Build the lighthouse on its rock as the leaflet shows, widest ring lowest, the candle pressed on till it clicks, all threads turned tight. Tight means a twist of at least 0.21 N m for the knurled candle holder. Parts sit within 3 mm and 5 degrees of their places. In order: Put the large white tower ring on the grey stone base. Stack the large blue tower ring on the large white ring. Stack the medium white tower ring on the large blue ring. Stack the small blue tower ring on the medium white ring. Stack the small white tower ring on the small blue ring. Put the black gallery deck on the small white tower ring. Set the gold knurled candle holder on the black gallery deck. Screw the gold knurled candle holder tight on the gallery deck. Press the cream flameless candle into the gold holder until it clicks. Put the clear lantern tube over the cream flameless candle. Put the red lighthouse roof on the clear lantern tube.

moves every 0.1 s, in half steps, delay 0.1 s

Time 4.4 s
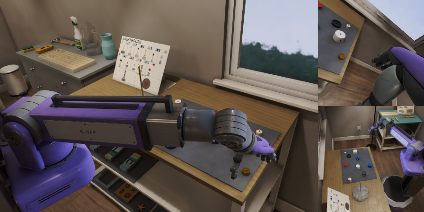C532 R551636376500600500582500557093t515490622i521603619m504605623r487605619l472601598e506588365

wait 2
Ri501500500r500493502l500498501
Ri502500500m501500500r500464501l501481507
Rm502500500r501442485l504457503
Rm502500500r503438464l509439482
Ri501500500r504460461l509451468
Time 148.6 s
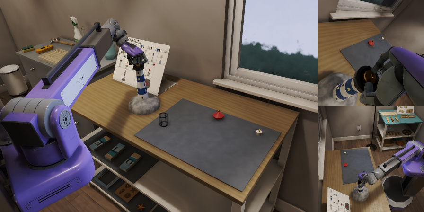C532 R464629549500600501589500455006t517527605i518566604m507531573r492528566l483531557e432581531

hold
Rm500501498r500501497
Rt501509496i501491497m500501499r500500498
R501498498500496500500t500503499i500497499r500500499
R501498498500492500500t500499500i500501500m500499501r500500501
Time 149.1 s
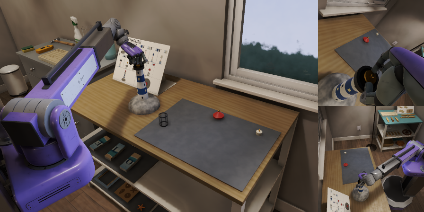C532 R464629549500600500587500451007t517527605i518566605m507532570r492529564l483531557e433581535

R501500498500490500500m500499501r500500501
R501500498500482500500t500498500
R501498498500452500500i500501500
R501498498500420500500t500496501i500503500
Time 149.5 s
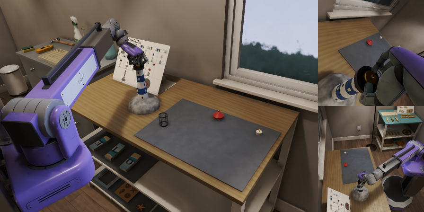C532 R464629549500600500593500462009t517526605i518568605m507531571r492529565l483531557e432581532

R502498496500404500500t499496500i499505500m500501505r500500503l500500503
R502498496502402501500i499505500m500502509r500500505l500500504
R504498497502402501500t500499499i500502500m500502509r499502509l500500509
R504498497503400499500m499503509l500500505
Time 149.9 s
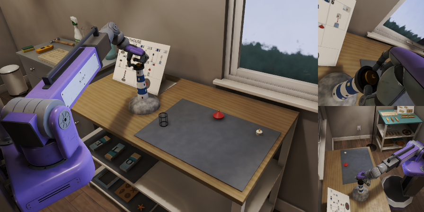C532 R465629549499600499592501538016t516522605i517573605m507533579r492529571l483531561e434581511

R504498497503400499500m499503507r499501504l500500504
R504498497502400501500r500501503l500500502
R503498499502402501500r500501503l499501506
R503498499504402502500m500501502l500501503
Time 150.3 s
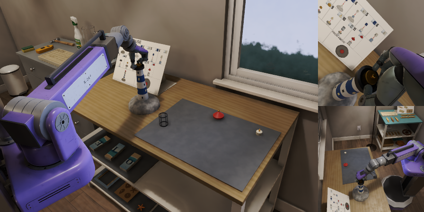C532 R465629549501600498543501590017t517522604i517573605m506535586r492531576l482531567e446582500

R502498501504402502500l500502504
R502498501501400503500i499500500l500501502
R502498501501402503500
R500498500501406503500
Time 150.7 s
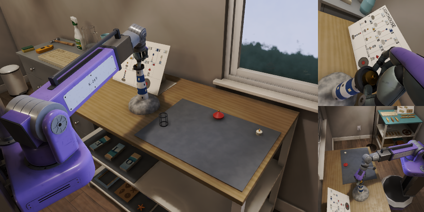C532 R465629550501600499473501596017t517522604i517573605m506536587r491531578l482532570e463581503

R501496498501442503500
R501496498501478503500
hold
hold
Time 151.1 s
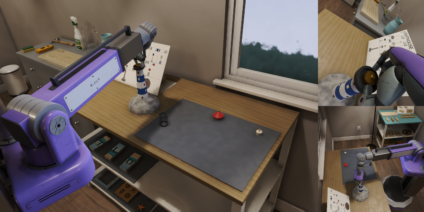C532 R465629550500600500449500586017t517522604i517573605m506536587r491531578l482532570e469581506

Rt500502499i500499500
Rt501505499i501495500
Rt501505500
Ri501495500
Rt500502500i500495500
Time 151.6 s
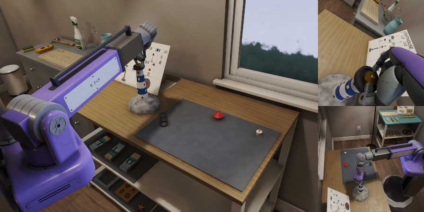C532 R465629550500600500449500586011t517526604i518569605m506536587r491531578l482532570e470581506

Rt499497500i500495500
Rt500501499i500497499
Rt500508497i501492496m500499497r500499496l501500498
Rt501514495i503487492m500498496l501499496
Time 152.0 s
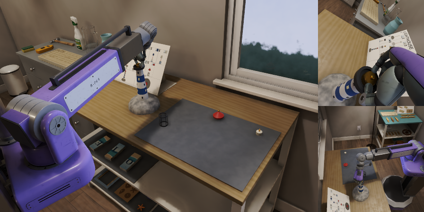C532 R465629550500600500449500586010t517526604i518566605m506536586r491531578l482532570e469581506

Rt501515494i503485491m500498496r500499496l502499496
Rt501517493i503484491m500498496r500499496l502499496
Rt502518492i503485493m501498496r500499496l502500496
Rm501499496r500499496l501499496
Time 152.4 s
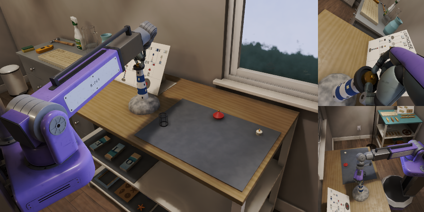C532 R465628550500600500449500586007t517527605i518564604m506534582r492530574l483531565e470581506

Rm500499496r500499496l501499496
Rm500499496r500499496l500499496
Rm500499496r500499496
R497504496500504500500m500499496r500499496
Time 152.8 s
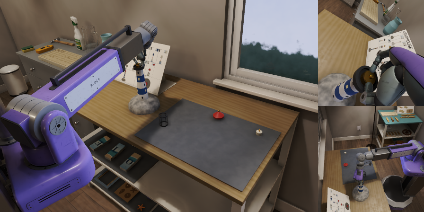C532 R466628550500600500449500586005t517528605i523564604m507532577r492529569l484530559e470581507

R497504496500512500500t503517490m500500496r500500496l500501499
R497504496500520500500
R497504496500526500500
R497504496500538500500t504517490m500500497r500500497l500501500
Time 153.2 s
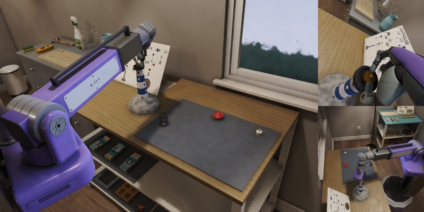C532 R466628550500600500461500592005t517528605i523564604m507532572r492529566l483531557e467581504

R497504496500550500500
R496504495498556499500
R496504495498556499500
R496504495501556498500
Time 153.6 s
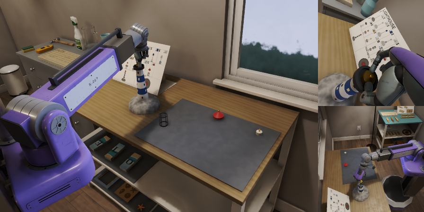C532 R466628550499600500499500600005t517528606i523564604m507532570r492528565l483531557e458581500

R496504495501556498500
R496504495500556500500
R496504498500556500500t505517490i498485493m500501500r500500498
R496504498498556499500
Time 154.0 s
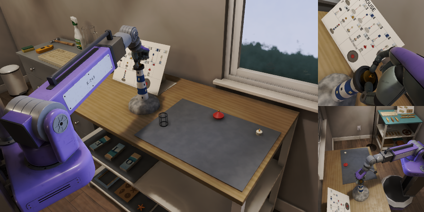C532 R466628549499600500534500594005t517528605i523564604m507532570r492528565l483531557e451581499

R496504498498556499500
R496504498498556499500
R496504498500556500500
R496504498500556500500
